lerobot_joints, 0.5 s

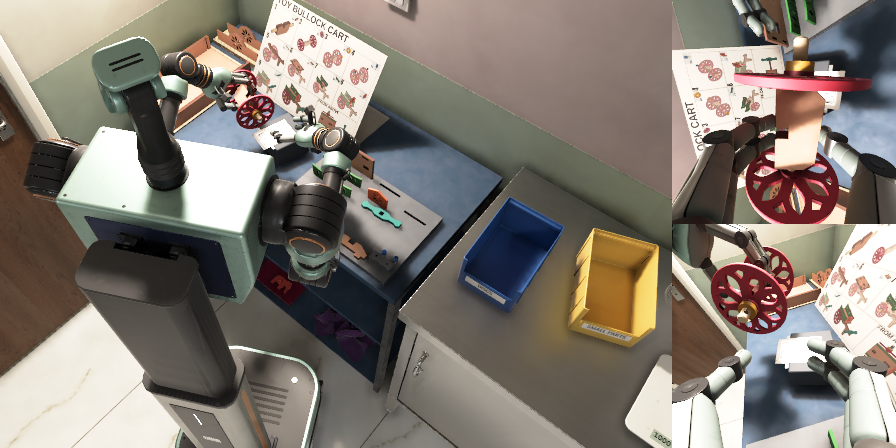R joints 10 -6 95 48 -68 40, 589 -28 200, 51 75 -43, 77 -62 -16, 62, tips 0 -45 146, 12 33 147, -12 34 147. L joints 28 -2 89 29 -85 -42, 652 106 235, 46 -52 -73, -49 54 -69, 42, tips 0 44 146, 12 -15 146, -12 -15 146. Torso joints 829. Base. Camera -459 -390 1367, 54 12 -83, 21 -98 0
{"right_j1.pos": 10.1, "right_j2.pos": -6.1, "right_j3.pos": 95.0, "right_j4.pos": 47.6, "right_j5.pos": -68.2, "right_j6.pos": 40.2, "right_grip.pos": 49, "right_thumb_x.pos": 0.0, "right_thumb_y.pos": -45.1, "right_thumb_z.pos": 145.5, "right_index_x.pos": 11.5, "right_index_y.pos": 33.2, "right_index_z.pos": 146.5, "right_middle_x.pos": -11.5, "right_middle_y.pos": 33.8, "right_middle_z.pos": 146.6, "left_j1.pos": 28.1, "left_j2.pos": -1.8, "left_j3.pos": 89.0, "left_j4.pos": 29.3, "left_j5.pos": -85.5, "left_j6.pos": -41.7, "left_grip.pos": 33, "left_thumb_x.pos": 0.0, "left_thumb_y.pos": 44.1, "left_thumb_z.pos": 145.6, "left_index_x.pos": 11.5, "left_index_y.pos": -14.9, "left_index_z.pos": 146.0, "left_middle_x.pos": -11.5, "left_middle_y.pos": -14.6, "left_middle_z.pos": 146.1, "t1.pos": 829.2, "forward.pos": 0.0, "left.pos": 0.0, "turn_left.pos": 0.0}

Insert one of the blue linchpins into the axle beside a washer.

{"right_j1.pos": 3.0, "right_j2.pos": -1.3, "right_j3.pos": 108.8, "right_j4.pos": 34.7, "right_j5.pos": -77.3, "right_j6.pos": 66.5, "right_grip.pos": 22, "right_thumb_x.pos": 0.0, "right_thumb_y.pos": -24.4, "right_thumb_z.pos": 145.6, "right_index_x.pos": 11.5, "right_index_y.pos": 17.7, "right_index_z.pos": 146.6, "right_middle_x.pos": -11.5, "right_middle_y.pos": 18.2, "right_middle_z.pos": 146.6, "left_j1.pos": 32.8, "left_j2.pos": -4.8, "left_j3.pos": 78.1, "left_j4.pos": 36.8, "left_j5.pos": -91.0, "left_j6.pos": -60.6, "left_grip.pos": 21, "left_thumb_x.pos": 0.0, "left_thumb_y.pos": 21.2, "left_thumb_z.pos": 141.9, "left_index_x.pos": 11.5, "left_index_y.pos": 2.4, "left_index_z.pos": 138.8, "left_middle_x.pos": -11.5, "left_middle_y.pos": 2.3, "left_middle_z.pos": 138.9, "t1.pos": 829.2, "forward.pos": -0.1, "left.pos": -0.1, "turn_left.pos": 0.0}
